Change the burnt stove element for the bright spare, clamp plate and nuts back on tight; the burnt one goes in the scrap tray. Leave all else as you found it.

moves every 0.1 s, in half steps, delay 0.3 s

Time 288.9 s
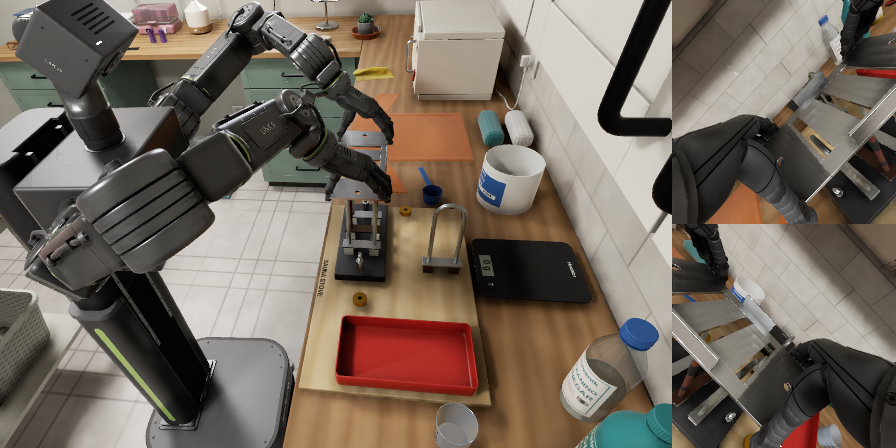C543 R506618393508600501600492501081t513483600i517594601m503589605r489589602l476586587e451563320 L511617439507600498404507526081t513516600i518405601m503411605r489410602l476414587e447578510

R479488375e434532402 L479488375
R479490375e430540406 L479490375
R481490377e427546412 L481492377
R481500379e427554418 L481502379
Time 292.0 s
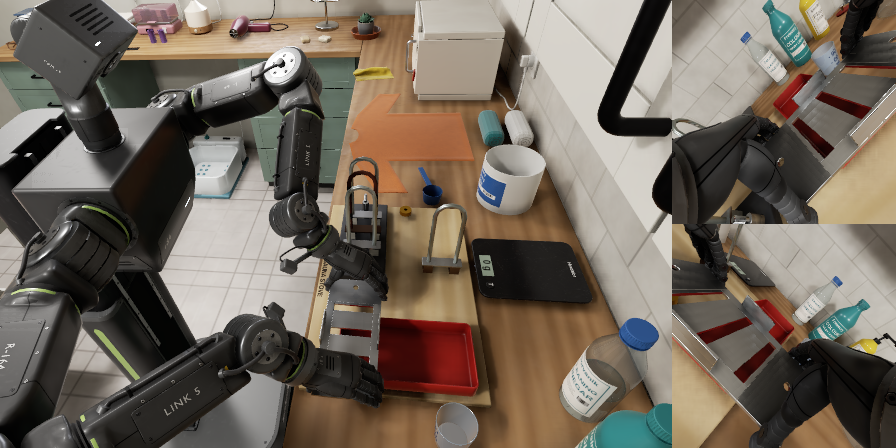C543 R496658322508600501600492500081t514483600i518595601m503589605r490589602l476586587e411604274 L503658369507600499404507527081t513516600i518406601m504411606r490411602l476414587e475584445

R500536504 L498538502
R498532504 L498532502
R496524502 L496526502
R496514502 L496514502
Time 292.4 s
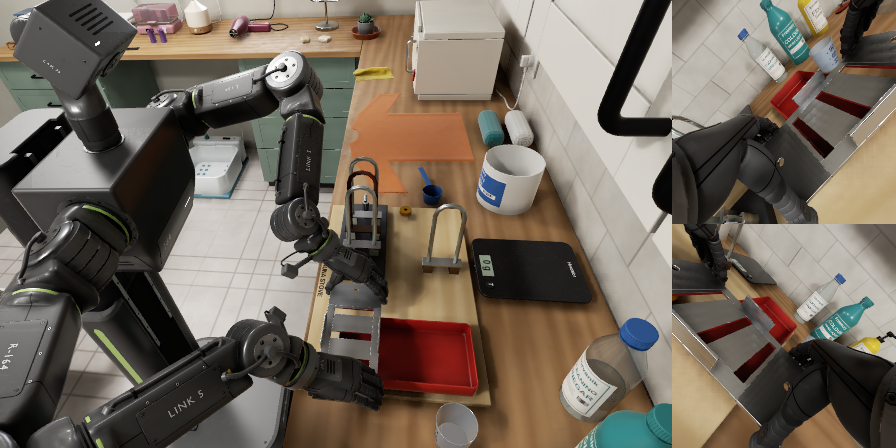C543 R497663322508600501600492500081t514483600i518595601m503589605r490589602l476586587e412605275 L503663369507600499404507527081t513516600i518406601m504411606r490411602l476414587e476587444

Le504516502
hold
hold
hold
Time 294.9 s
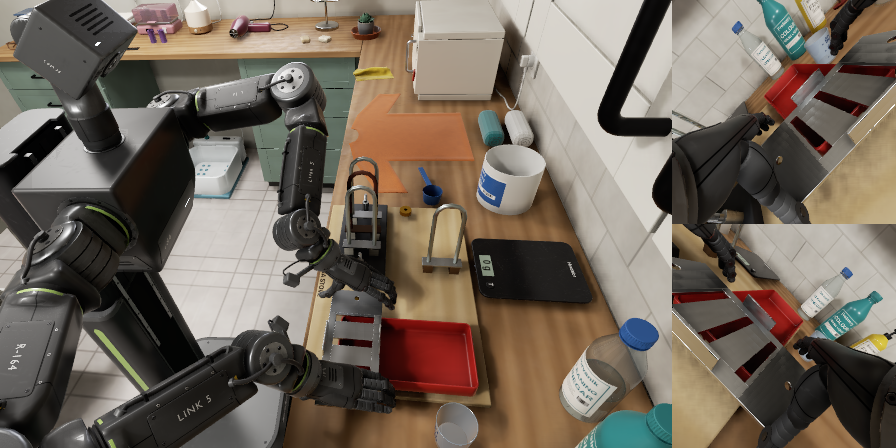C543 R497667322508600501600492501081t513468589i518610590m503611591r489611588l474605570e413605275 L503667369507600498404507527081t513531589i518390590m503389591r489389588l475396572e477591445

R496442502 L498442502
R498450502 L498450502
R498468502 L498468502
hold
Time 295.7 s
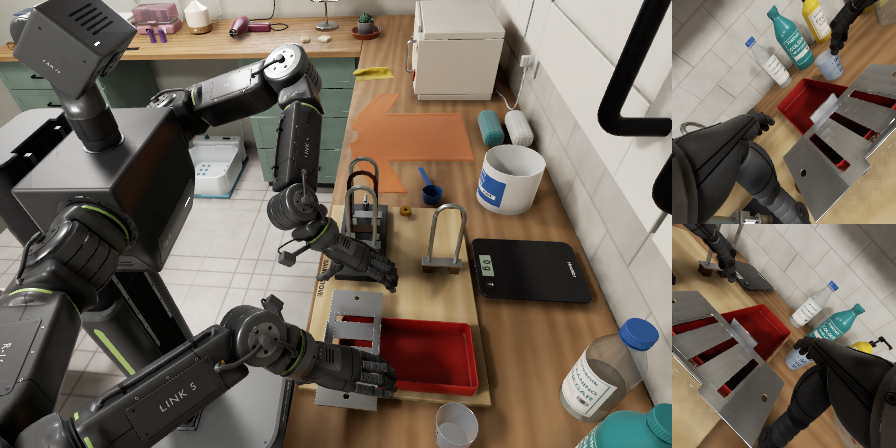C543 R497653322508600501600492501081t513468589i518610590m503611591r489611588l474605570e411604274 L503654369507600498404507527081t513531589i518390590m503389591r489389588l475397572e475583447

Rt500502502i500497503m500499501r500498501
Rt500508507i501491508m501494505r500479509l500496505 L498498502
Rt500514511i502488510m502487510r500443503l503469518
Rt501517512i502482511m502484512r502432480l506438507
Rt502513508m501485509r503449460l507436477
Rt501508504l505462463
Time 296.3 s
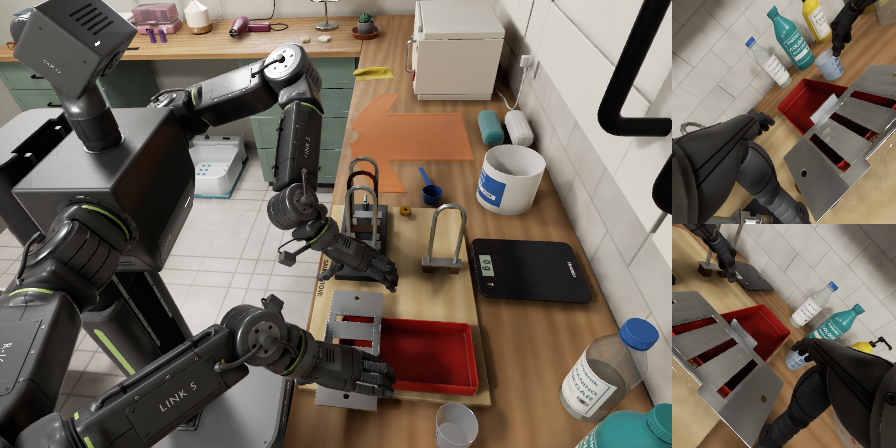C543 R497653322508600501600492501081t513476595i519603597m504605596r489585597l475596579e411603274 L503654369507600498404507527081t513531589i518390590m503389591r489389588l475397572e475583447

Rt499504501r501495483l502489473
hold
R498496504t498503501i500493502m500496501l501500496 L498494504
R499478512498494500500t499508501i500487501m500490500 L494476508
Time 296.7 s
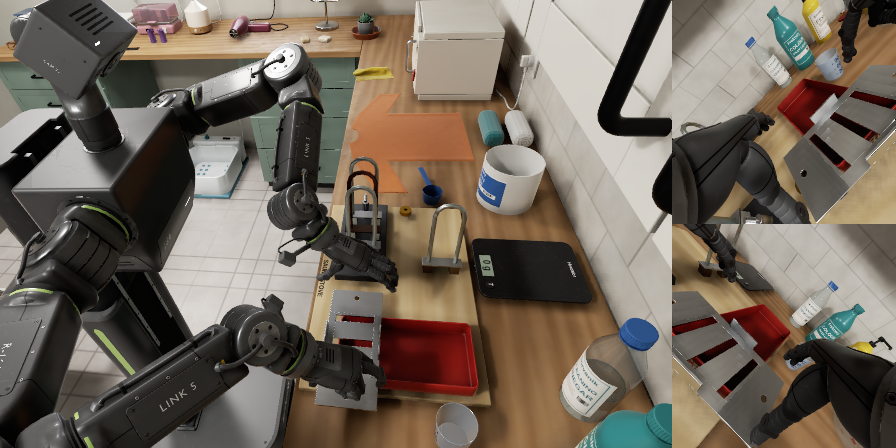C543 R497653322508600501600492501081t514489603i520590604m505590605r492534557l482533554e411603274 L503654369507600498404507527081t513531589i518390590m503389591r489389588l475397572e475583447

R502456526496486502500t500513501i500485501m500487500 L491450517502502502500
R502428540494476502500t500514501i500489500m500488500 L486420527502504504500
R505408552492470502500t500512500i500489500m500488500 L484396535502504506500e477444547
R506394560490466503500t500512500i500489500m500488500 L482380539500504506500e471438552
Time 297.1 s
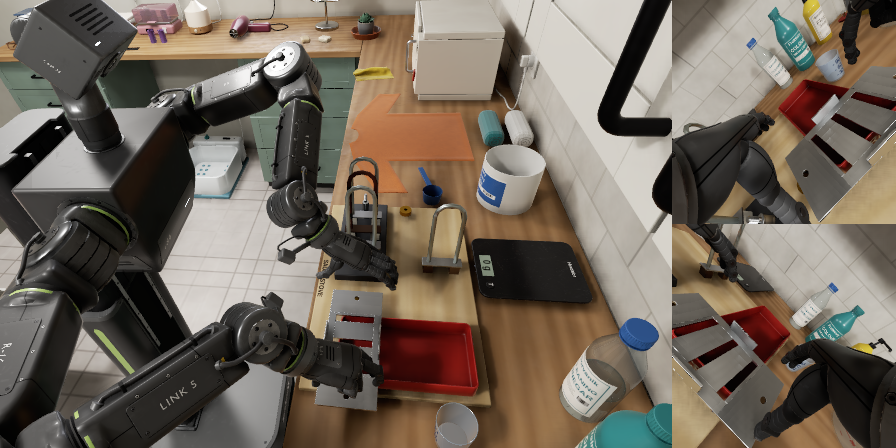C543 R497651324508600501600492504069t513497604i520577605m505581605r492534556l482533550e412602275 L502650370507600498404507527081t513531589i518390590m503389591r489389588l475397572e475581449

R506390564488464505500t500513500i500490500m500488500 L480374539500504506500e467440552
R506388564488462505500t500504500i500495500m500495500 L480374543502506506500e459436552
R506392568490462503500t500503500i500497500m500495500 L481380551502508506500e453436557
R506402576492460500500m500499500 L484402575502510506500e457452579
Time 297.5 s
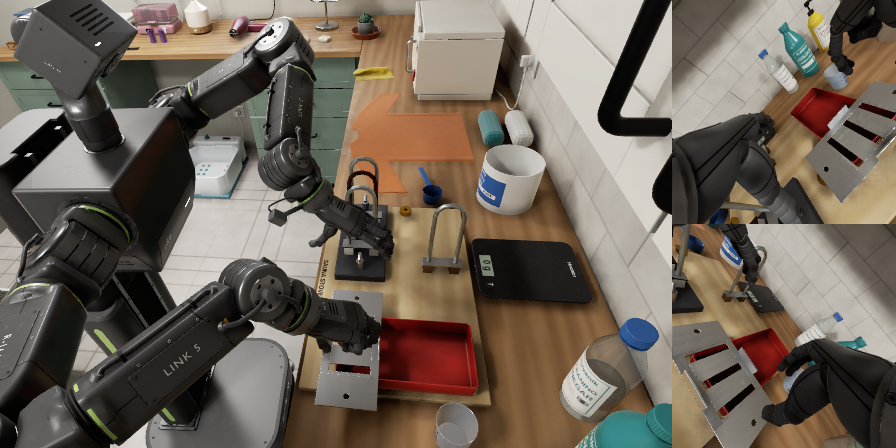C543 R498634333506600496597495523040t513513605i520564606m505566605r492534556l482533550e418595277 L500631376504600499404504529081t513531589i518390590m503389590r489389588l475397572e470571458

R505418588492460500500t501511498i500494499m500495499r500500499 L486430599500510504500e462480602
R508440600492458498500t500502500i500499500m500499500 L491462621500512502500e467508622
R510460608494458496500t500507499i500497499m500496499 L496484632500514502500e465526628
R511478612496456496500t500497500i500503500m500501500 L498496636502514502500e462538630
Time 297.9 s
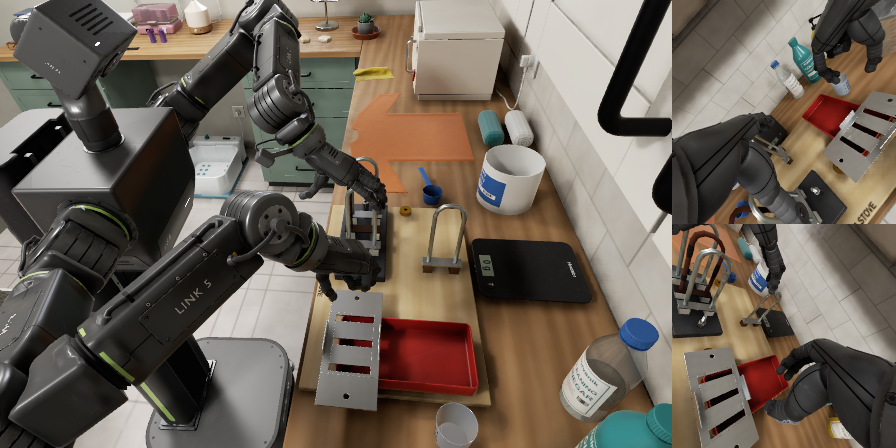C543 R500616345506599492589498546031t513517604i520560605m505561605r492534556l482533550e427584283 L497613387501600500406501535081t513531589i518390590m503389590r489389588l475397572e462562471

R511490612496456494500t500498500i500502500 L498502636502514502500e453546625
R509496614498456494500m500502501r500500501 L498502634502514500500e445554621
R509498614498458494500 L498502634500514500500e439562614
R511498616498458494500 L498506634500514500500e434568604
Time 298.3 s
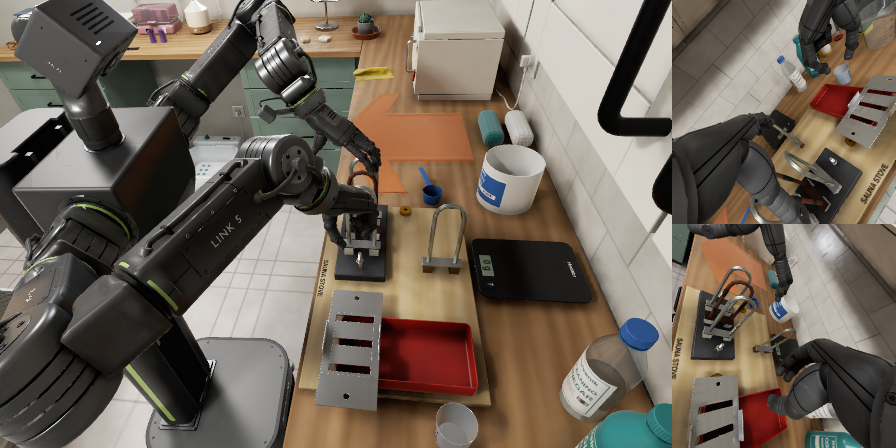C543 R502611364510599490574499568028t513519604i520560605m505560604r492534555l482533550e437578292 L497611410500600500409500542081t513531589i518390590m503389590r489389588l475397572e455567494

R511498616498458492500 L498514634502516502500e429570594
R511498614498456492500 L496530628502518502500
R511498612498456492500 L497544622502520500500
R511498612498456494500 L496562610502522500500
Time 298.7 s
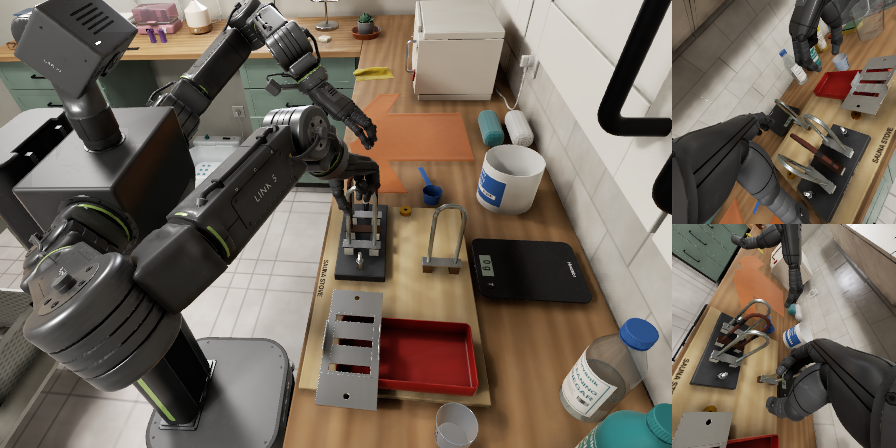C543 R504611384516598491554499584030t513518604i520560605m505561605r492534556l482533550e449575304 L497612434500600499414501550081t513531589i518390590m503389590r489389588l475397572e444579513

R511498612498458494500 L498572600502522500500
R508504608498460494500 L497566580502520500500
R508512596498464494500e541516584 L498552560502516500500
R504526564498474494500 L496530534
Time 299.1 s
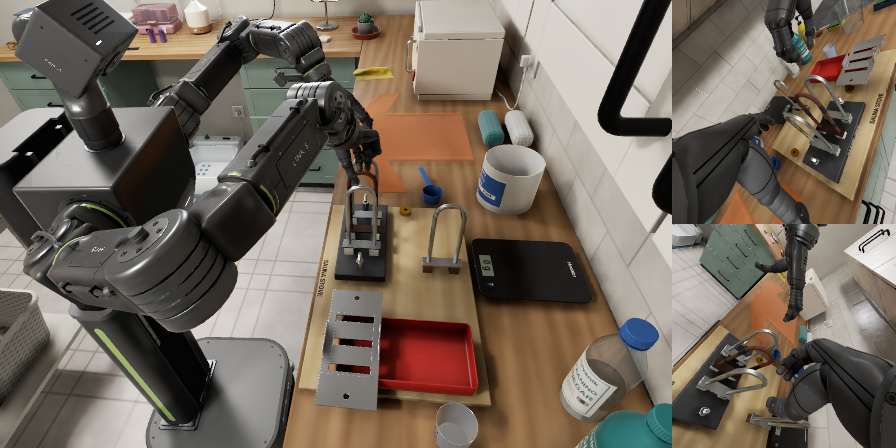C543 R507610405522597494529500596030t513518604i520560605m505561605r492534556l482533550e459576319 L496622454500600500421500561081t513531589i518390590m503389590r489389588l475397572e431593525

R502536532500486496500
R498530508
L498498496500500500500
R498504496
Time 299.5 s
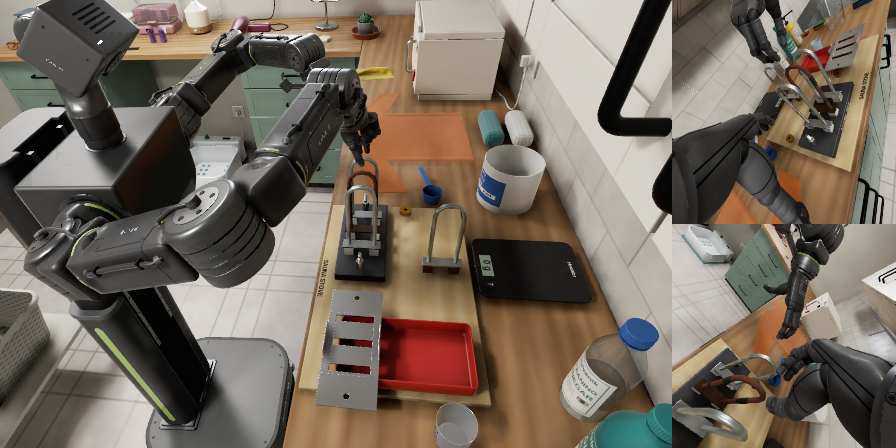C543 R509614418525597496513501599030t513518604i520560605m505561605r492534556l482533550e465579330 L496629463500600500425500567081t513531589i518390590m503389590r489389588l475397572e426599528

hold
hold
hold
hold
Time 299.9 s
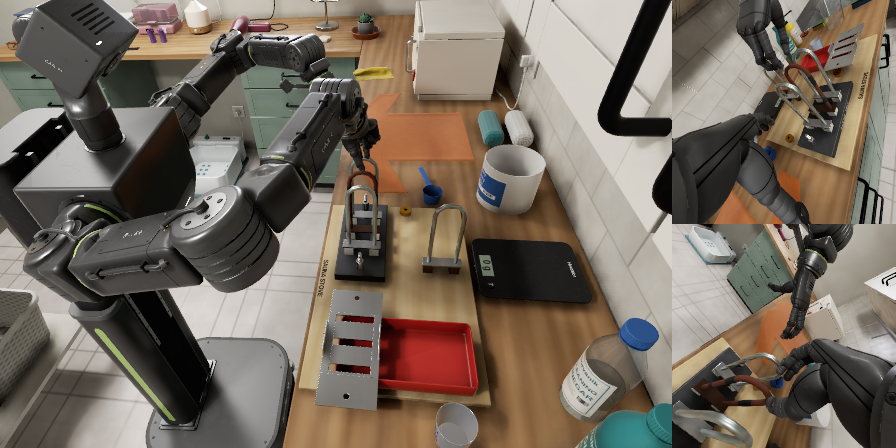C543 R509616418525597497512500599030t513518604i520560605m505561605r492534556l482533550e465580330 L496629463500600500426500567081t513531589i518390590m503389590r489389588l475397572e425599528

R496500494 L498498494
R496500492 L498498492
hold
hold
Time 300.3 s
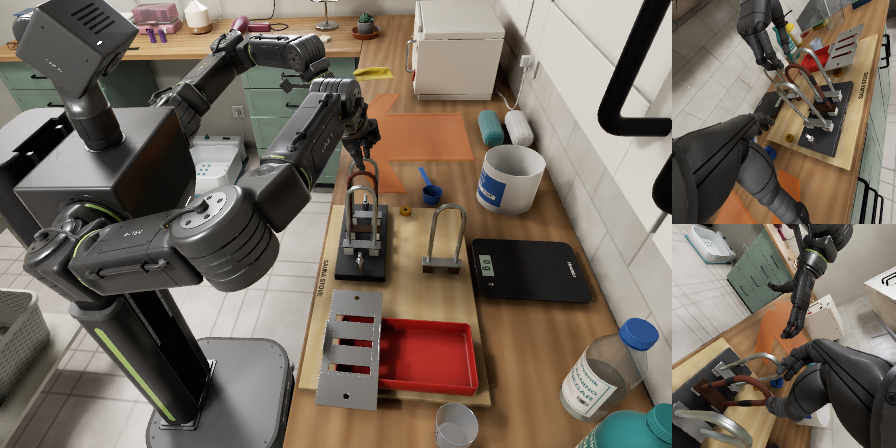C543 R509617418525597497512500599030t513518604i520560605m505561605r492534556l482533550e465580329 L496629462500600500425500567081t513531589i518390590m503389590r489389588l475397572e426599528

hold
hold
R496518494t500504500i500496500m500495500
R496536492
R496552492t500504500i500496500m500495500
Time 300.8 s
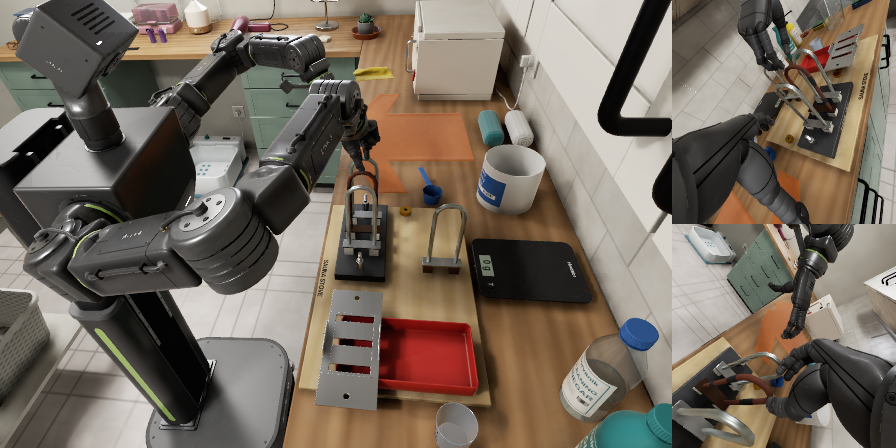C543 R508617418525597497512500599030t513518604i520560605m505561605r492534556l482533550e465580329 L496629462500600500425500567081t513531589i518390590m503389590r489389588l475397572e426599528

R496552494t500503500i500496500m500495500
R496538496t500503500i500496500m500495500
Rt500503500i500496500m500495500
Rt500503500i500496500m500495500
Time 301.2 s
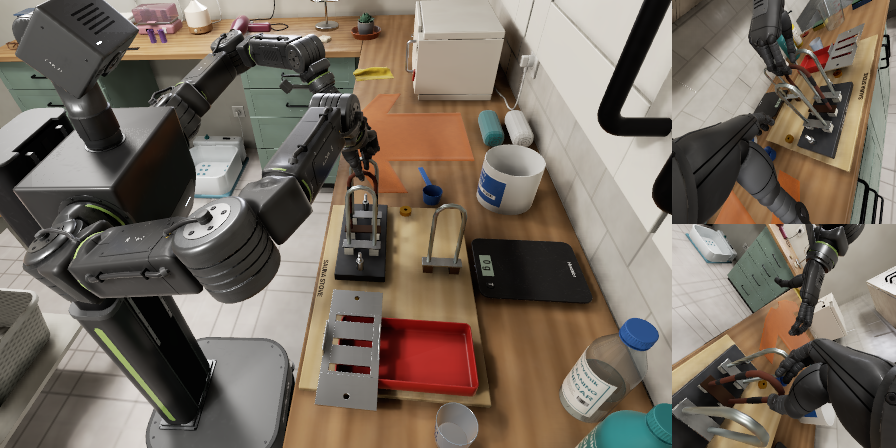C543 R508624417525597497512500599020t513523604i520555605m505555605r492534556l482533550e466584327 L496629462500600500425500567081t513531589i518390590m503389590r489389588l475397572e426599528

Rt500503500i500496500m500495500
R498498498t500503500i500496500m500495500
Rt500504500i500495500m500495500
Ri500495500m500495499
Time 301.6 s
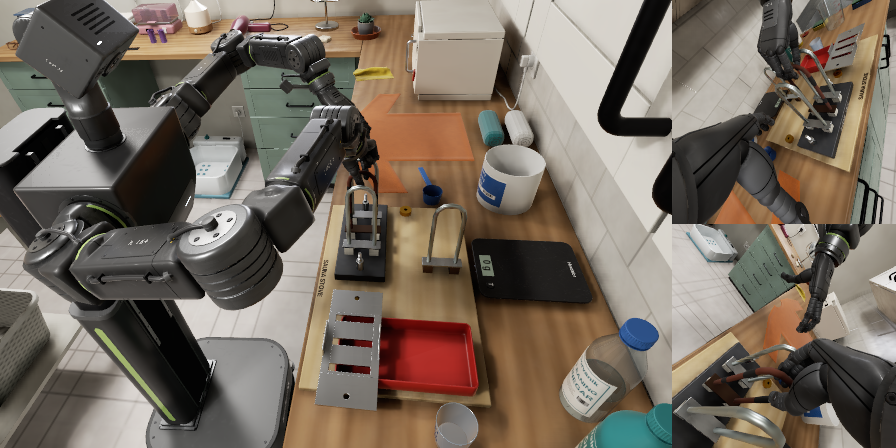C543 R508627417525597497512500599011t513526604i520550605m505549606r492534556l482533550e466585327 L496629462500600500425500567081t513531589i518390590m503389590r489389588l475397572e426599528

Rt499504500i500495500
Rt499504500i500495500m500498500
Rt500504500i500497500
Rt500504500
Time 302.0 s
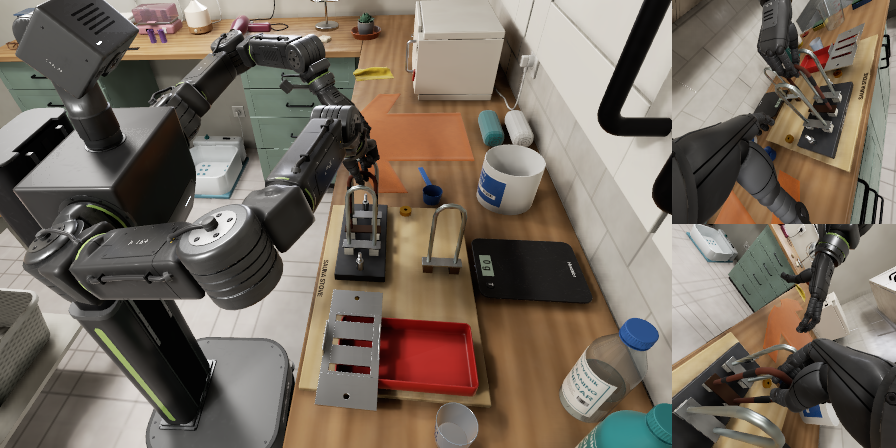C543 R508627417525597497512500599001t513530604i520545605m505543605r492534556l482533550e466585327 L496629462500600500425500567081t513531589i518390590m503389590r489389588l475397572e426599528

Rt500504500
Rt500503499i499496499m500498499r500500499
R498496498t501506497i498494498m500496498r500500497l500500498
R498480498e498490504
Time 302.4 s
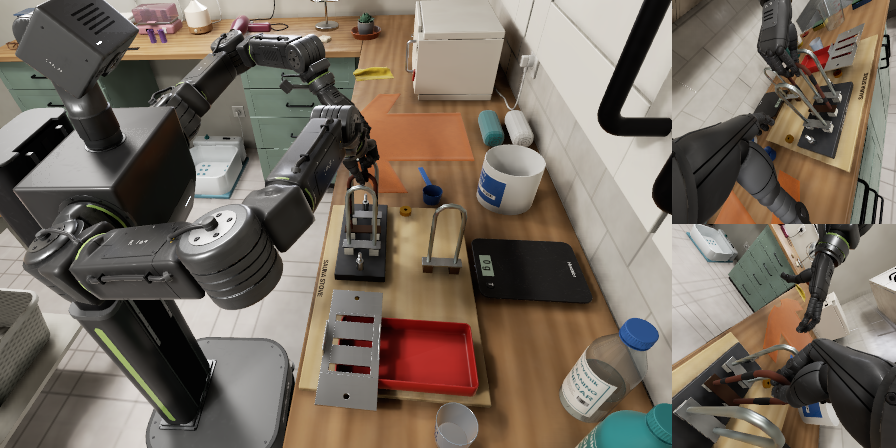C543 R508627417525597497512500599000t512534605i520543606m505542606r492534556l482533550e466585327 L496629462500600500425500567081t513531589i518390590m503389590r489389588l475397572e426599528

R498462498t501507498i499494498m500496498l500500498e494480504
R496444498i499495498r500500498l500500498
R496436500r500500498
R496436500i499496499r500500498l501501498
R498444498t501509497i499497499r500500498
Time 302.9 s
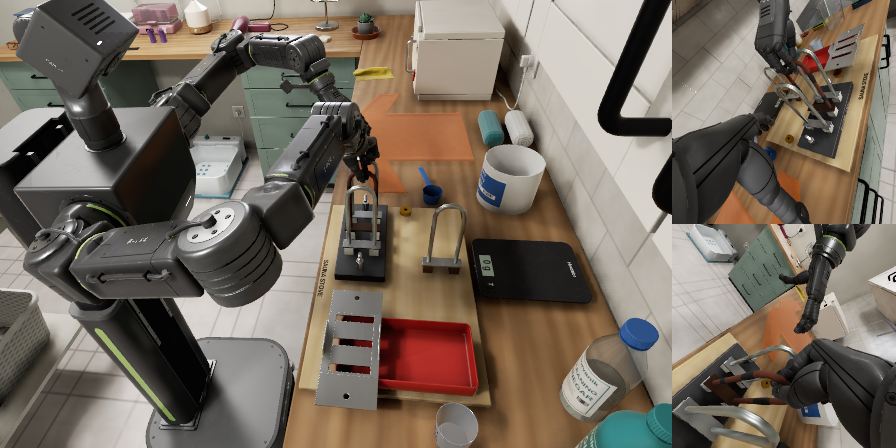C543 R508623417525597497512500599000t513534604i520541605m505540605r492534553l482533548e466582327 L496629462500600500425500567081t513531589i518390590m503389590r489389588l475397572e426599528

R498462498r500500498l500501498
Rr500501498
Rt501507498
hold
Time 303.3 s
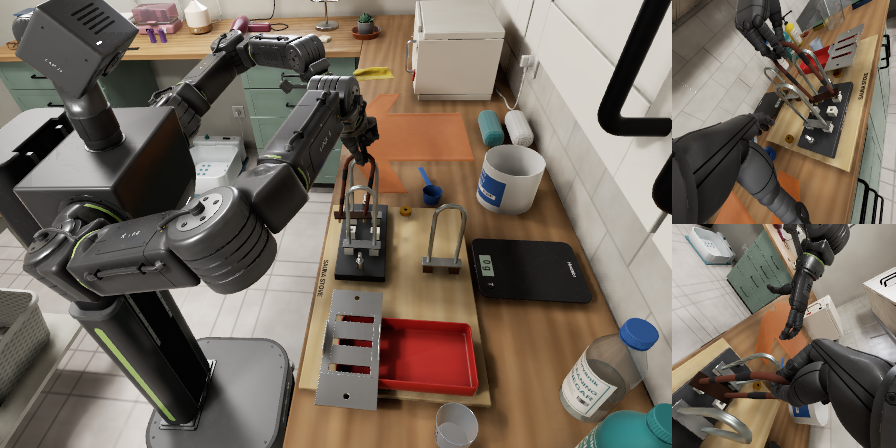C543 R508613417525597497512500599000t512534604i520541605m505540605r492534550l483534545e465579329 L496629462500600500425500567081t513531589i518390590m503389590r489389588l475397572e426599528

Rr499501499
hold
hold
Rt501508497
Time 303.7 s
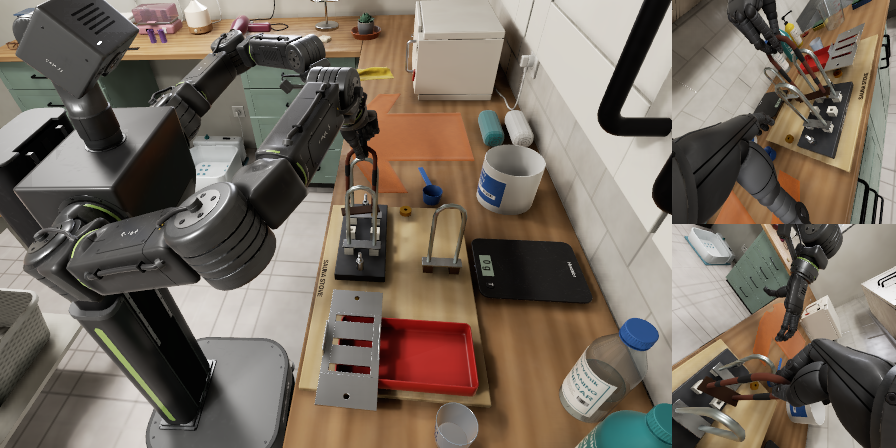C543 R508612417525597497512500599000t513534604i520541605m505540605r492535549l482534544e465579329 L496629462500600500425500567081t513531589i518390590m503389590r489389588l475397572e426599528

hold
hold
R472496502
R446496505e489484489
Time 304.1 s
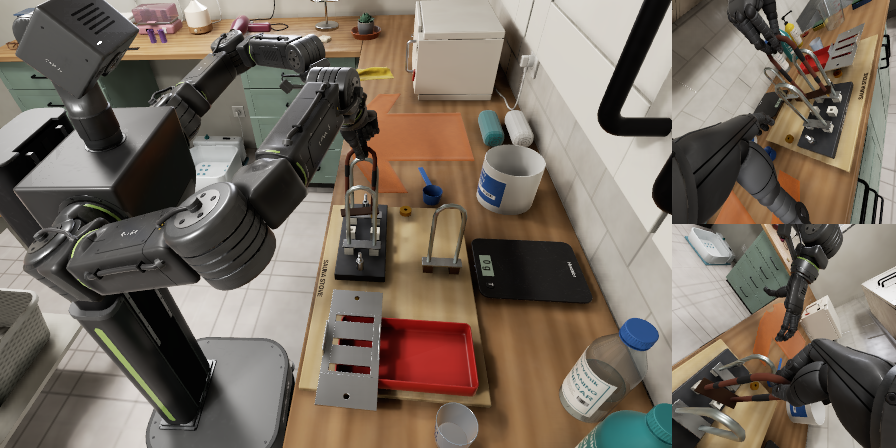C543 R508612417525597497512500599000t513534604i520541605m505540605r491535548l482534544e465579329 L496629462500600500425500567081t513531589i518390590m503389590r489389588l475397572e426599528

R412494509e481470483
R392492506e475464479
R387492493500508500500e466458472
R398494472500518500500e458458462
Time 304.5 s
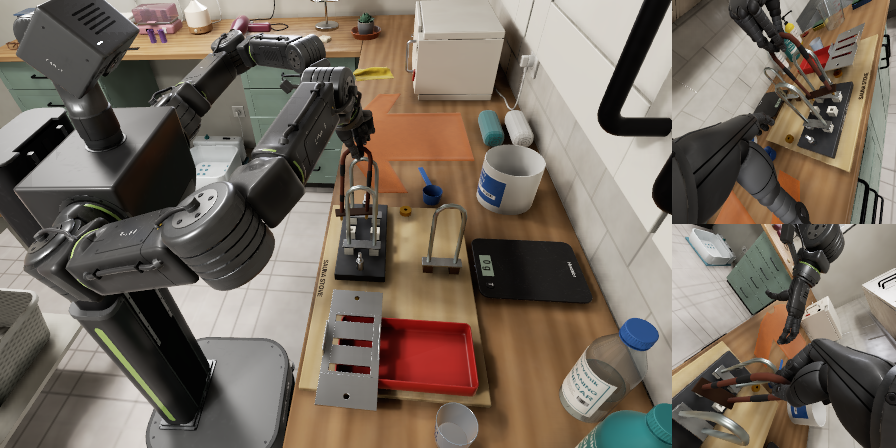C543 R503612418526597497512500599000t513535604i520541605m505540605r491535548l482534544e463576327 L496629462500600500425500567081t513531589i518390590m503389590r489389588l475397572e426599528

R431496444500530502500e453462451
R461496424500540502500
R485496413500544502500
R495498408500546502500
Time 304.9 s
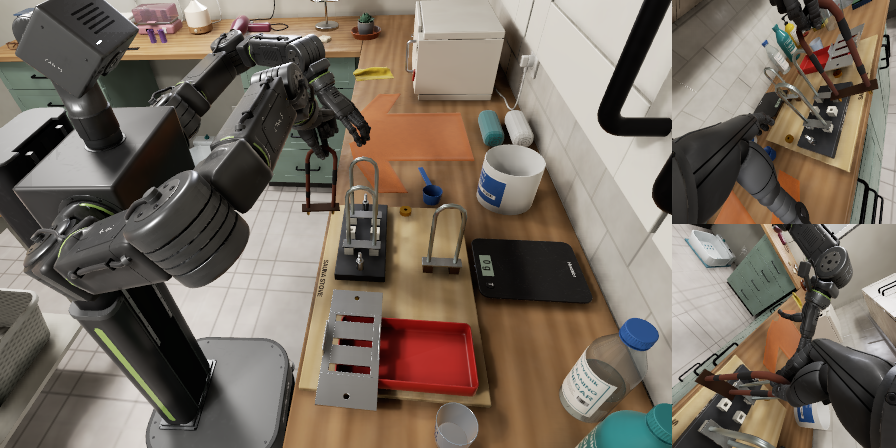C543 R485611416526596495518500598000t513535604i520541605m505540605r491535548l482534544e456568321 L496629462500600500425500567081t513531589i518390590m503389590r489389588l475397572e426599528

R499498410500546500500
R503498412498546500500
R509498417498546500500e457494458
R515500421498546500500e464496466
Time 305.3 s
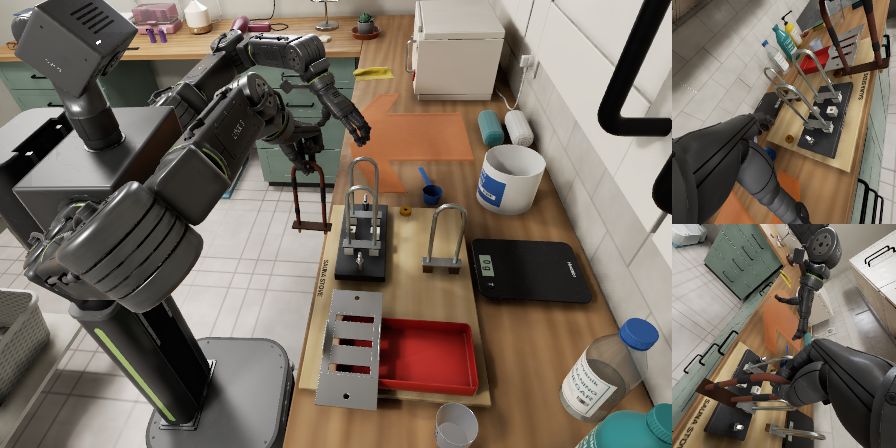C543 R482610401523597489543500590000t513535604i520541605m505540605r491535548l482534544e447566310 L496629462500600500425500567081t513531589i518390590m503389590r489389588l475397572e426599528

R524500424498546498500e470496474
R530500430496546498500e479498481
R538502434496546498500e487498491
R543502439496546498500e494496498
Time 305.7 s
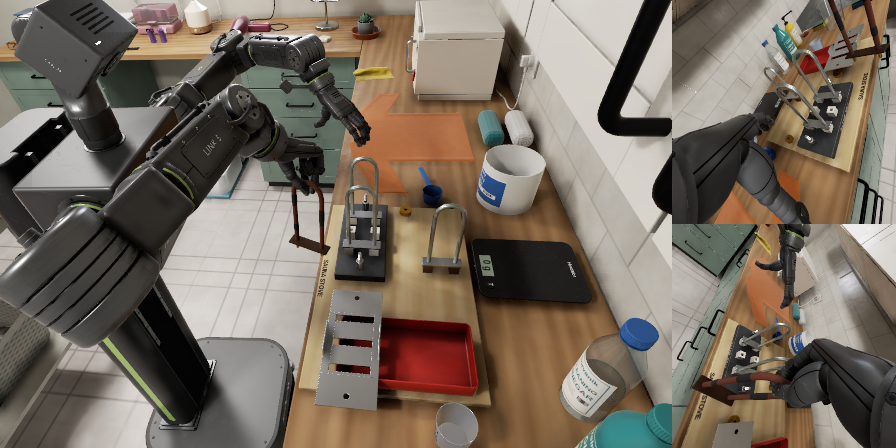C543 R484611387519597483566500575000t513535604i520541605m505540605r491535548l482534544e441566303 L496629462500600500425500567081t513531589i518390590m503389590r489389588l475397572e426599528

R547502443496544498500e496490504
R549504443496544496500e493478512
R551504443496546496500e491472519
R549504443496546496500e492466527
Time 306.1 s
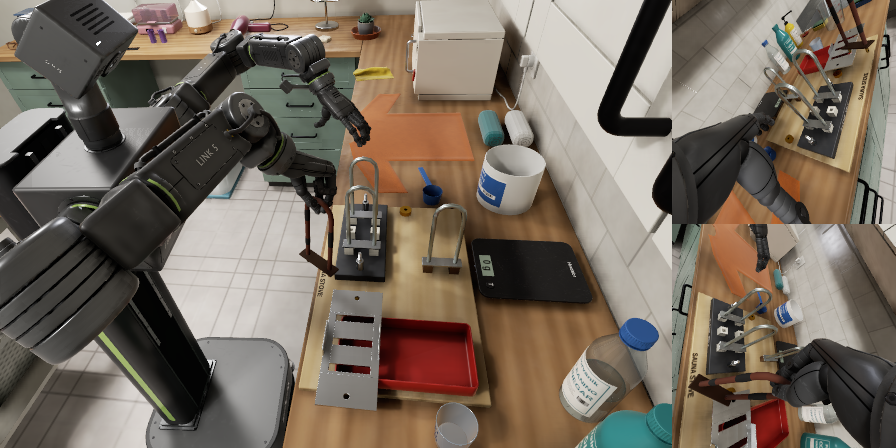C543 R491611376514596477584501554000t513535604i520541605m505540605r491535548l482534544e439565302 L496629462500600500425500567081t513531589i518390590m503389590r489389588l475397572e426599528

R549502443496546496500e498474528
R551502443496546496500e508482526
R551502443496546498500e514486527
R551504443496544498500e512480535
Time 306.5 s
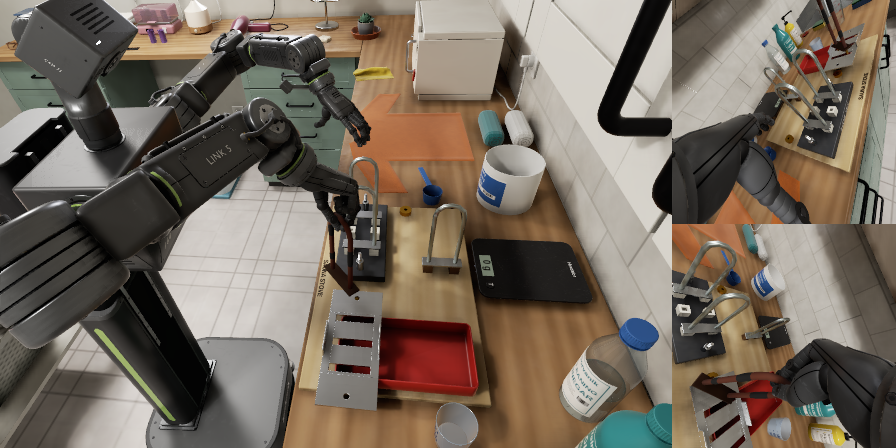C543 R499613366508595471596500529000t513535604i520541605m505540605r491535548l482534544e437560305 L496629462500600500425500567081t513531589i518390590m503389590r489389588l475397572e426599528

R551504443496544496500e514482537
R551502443494544496500
R549502443496544496500
R547504445496544496500
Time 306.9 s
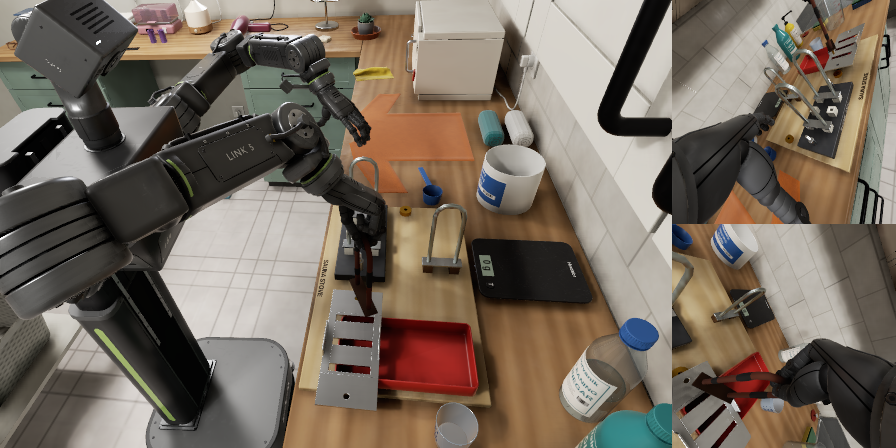C543 R508614356501595468600500502000t513535604i520541605m505540605r491535548l482534544e439557310 L496629462500600500425500567081t513531589i518390590m503389590r489389588l475397572e426599528

R541504453496536498500e524498535
R530502464496528498500e516488539
R517498479498516498500e508488530
hold
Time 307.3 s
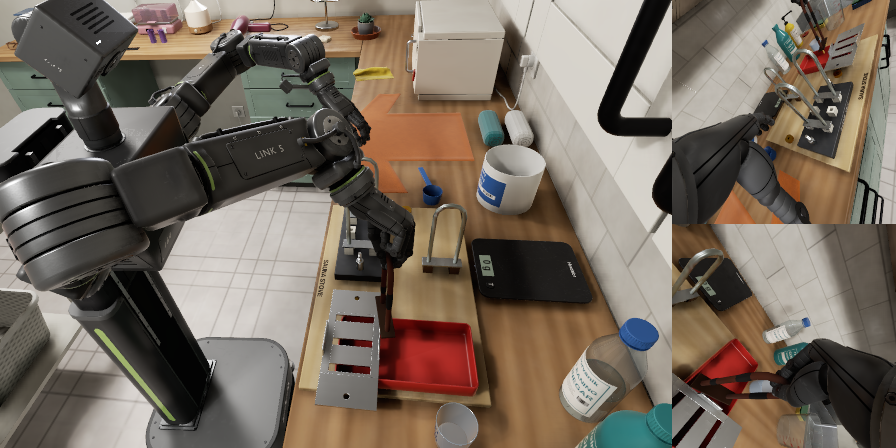C543 R517614346494594467597498476000t513535604i520541605m505540605r491535548l482534544e443558315 L496629462500600500425500567081t513531589i518390590m503389590r489389588l475397572e426599528

hold
hold
hold
R494518496
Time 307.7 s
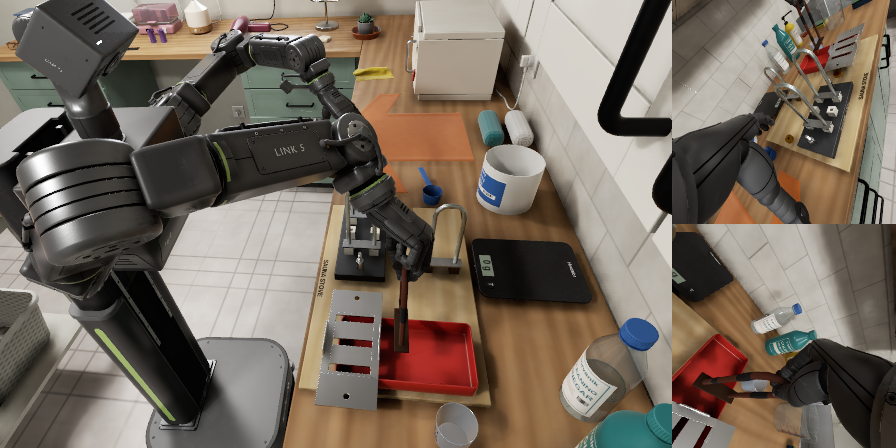C543 R520615343491594467594497467000t513535604i520541605m505540605r491535548l482534544e444556318 L496629462500600500425500567081t513531589i518390590m503389590r489389588l475397572e426599528

R488538495
R488558493
R490568495
R494568496e520520503
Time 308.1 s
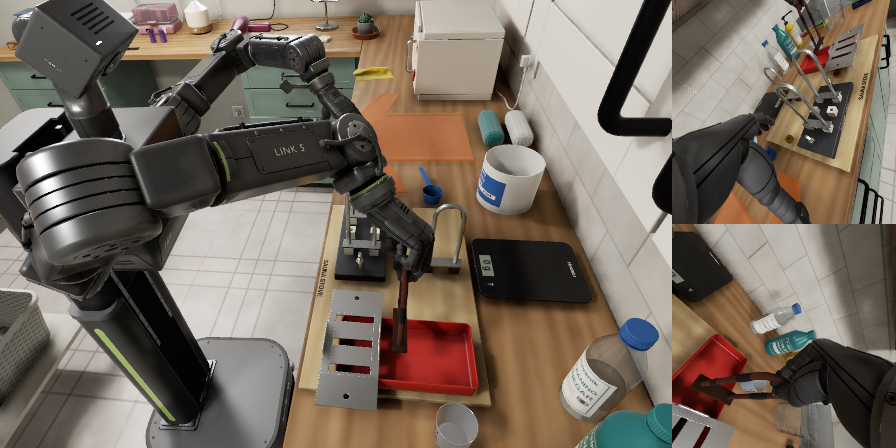C543 R520616342491594466594497467000t513535604i520541605m505540605r491535548l482534544e444557318 L496629462500600500425500567081t513531589i518390590m503389590r489389588l475397572e426599528

R500562498e522518507
R516540499500500496500
R538520498500500494500
R560508494500500492500
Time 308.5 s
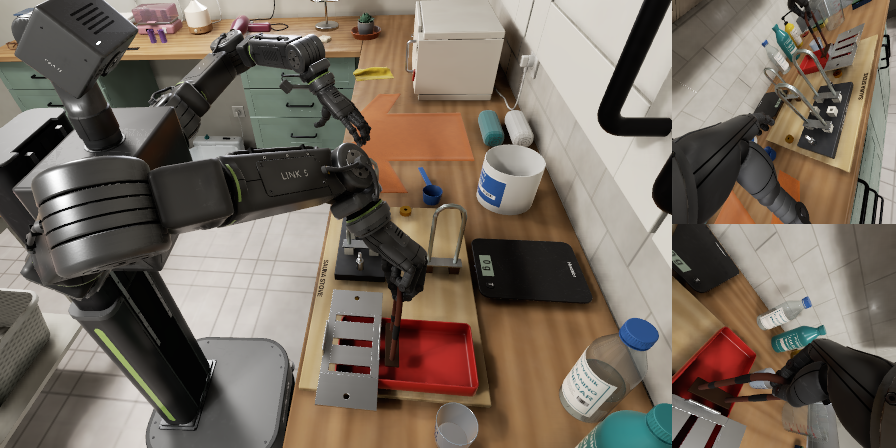C543 R519628342491594466594497467000t513535604i520541605m505540605r491535548l482534544e447560317 L496629462500600500425500567081t513531589i518390590m503389590r489389588l475397572e426599528

R576508492499500490500
R584512491499500488500e545550515
R586516491499500486500e547556517
R582526491499500486500e547566511
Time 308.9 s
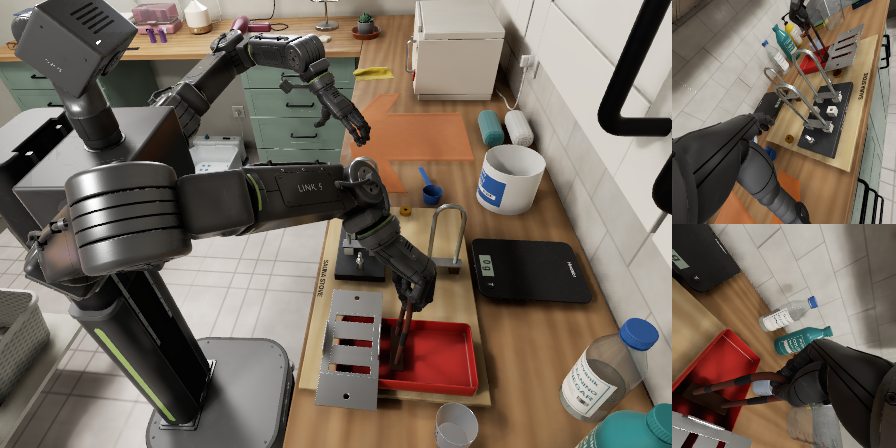C543 R526632341494594466594494466000t513535604i520540605m505540605r491535548l482534544e452564320 L496629462500600500425500567081t513531589i518390590m503389590r489389588l475397572e426599528

R578538489497500484500e545576507
R571548488497500484500e545582507
R565556488497500484500e539584508
R550568491499500482500t501506498i498495498e530580504
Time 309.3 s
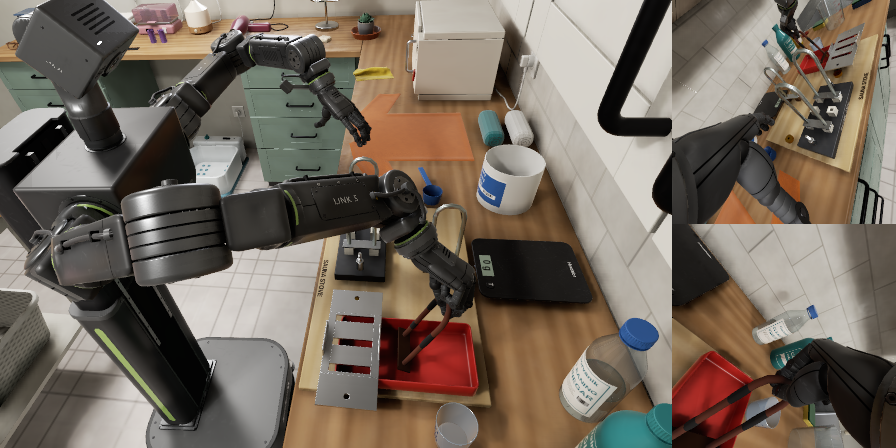C543 R542636340500594465593488466000t513535604i520541605m505540605r491535548l482534544e460575322 L496629462500600500425500567081t513531589i518390590m503389590r489389588l475397572e426599528

R528578494499498482500
R496584498499498484500e511562485
R470580502499500486500e502556474
R452576503499500486500t500505498i499496498e498544472
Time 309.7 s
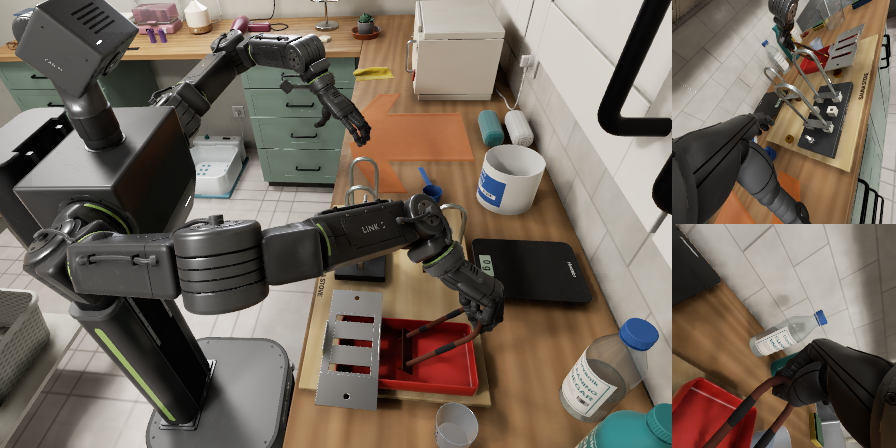C543 R553647339508593464592479466000t513535604i520540605m505540605r491535548l482534544e466588323 L496629462500600500425500567081t513531589i518390590m503389590r489389588l475397572e426599528

R448572505499500486500t500503499i499497499m500498500r500500501e497534478
R458564502499500490500l500500501e502528492
R472552504500500494500r500500502
R486532501
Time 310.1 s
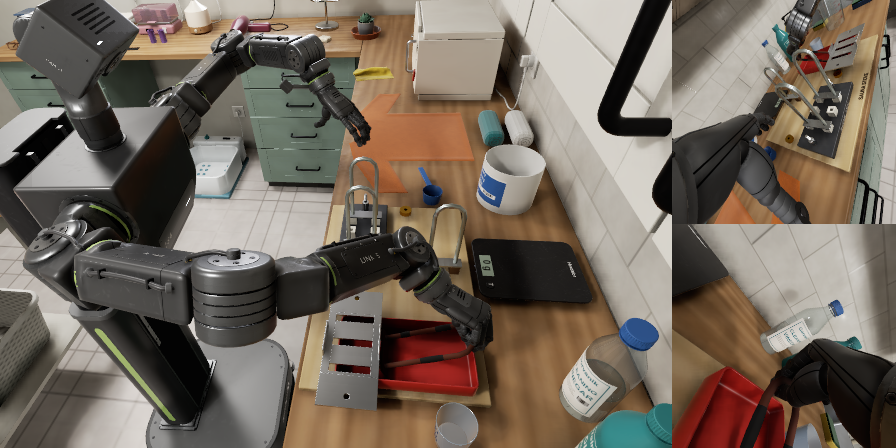C543 R549661339516591463590471467000t513534604i520540605m505540605r491535548l482534544e466596318 L496629462500600500425500567081t513531589i518390590m503389590r489389588l475397572e426599528

Rl501500501
Rt501505499
hold
hold
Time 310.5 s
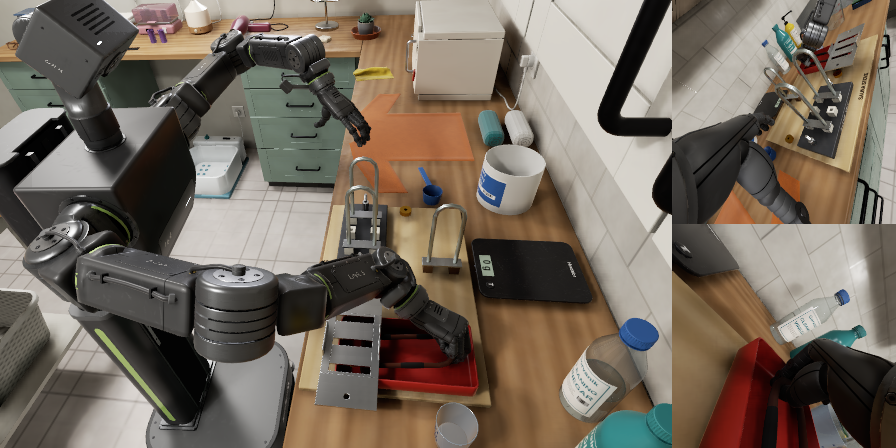C543 R545669340520591463588467467000t513534604i520540605m506540606r491535550l482534545e466599318 L496629462500600500425500567081t513531589i518390590m503389590r489389588l475397572e426599528

Rt500502499i500499499m500499499
R496496498t500500499i500499500m500499500
R496494498t500499500i500501500m500501500
R496494498t500499500i500502501m500502500
R496494498t500498500i500503501m500503500
R494494500t500497500i500503500m500504500
